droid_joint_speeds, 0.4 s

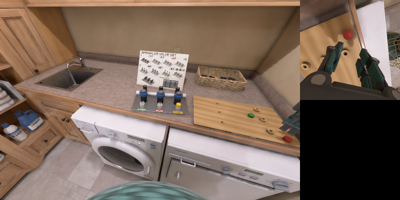R joints 156 20 -40 109 3 -41 91, 529 -654 104, 0 2 -100, -68 73 1, 45. Torso joints 660. Base. Camera 135 7 558, 76 7 -65, 10 -100 0

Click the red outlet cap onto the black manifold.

[-0.12, 0.12, -0.09, -0.07, 0.08, 0.09, 0.20, 0.60, 0.001, 0.000, 0.000, 0.000]
